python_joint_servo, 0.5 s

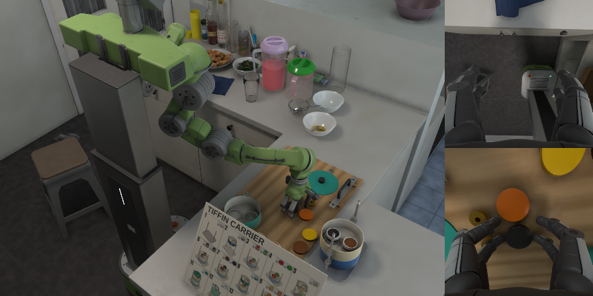R joints 72 -30 81 49 136 124 -108, 197 -555 24, 0 0 -100, -99 12 1, 58, tips 19 -38 147, 18 37 146, -18 35 147, -18 -34 148. L joints 10 -26 92 50 69 -159 149, 460 263 151, 0 0 -100, 0 -100 0, 126, tips 18 74 147, 18 -74 147, -18 -74 147, -18 74 147. Torso joints 697. Base. Camera -746 -1049 1253, 56 50 -66, 64 -77 -5
right.servo_j([1.255, -0.522, 1.410, 0.855, 2.379, 2.172, -1.893])
right.gripper.move(0.058)
right.move_thumb(0.019, -0.038, 0.147)
right.move_index(0.018, 0.037, 0.146)
right.move_middle(-0.018, 0.035, 0.147)
right.move_ring(-0.018, -0.034, 0.148)
left.servo_j([0.173, -0.452, 1.614, 0.875, 1.209, -2.768, 2.607])
left.gripper.move(0.126)
left.move_thumb(0.018, 0.074, 0.147)
left.move_index(0.018, -0.074, 0.147)
left.move_middle(-0.018, -0.074, 0.147)
left.move_ring(-0.018, 0.074, 0.147)
torso.move(0.697)
base.move(0.000, 0.000, 0.000)

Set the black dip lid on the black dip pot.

right.servo_j([1.254, -0.531, 1.437, 0.854, 2.362, 2.199, -1.909])
right.gripper.move(0.059)
right.move_thumb(0.019, -0.037, 0.147)
right.move_middle(-0.018, 0.028, 0.148)
right.move_ring(-0.018, -0.029, 0.148)
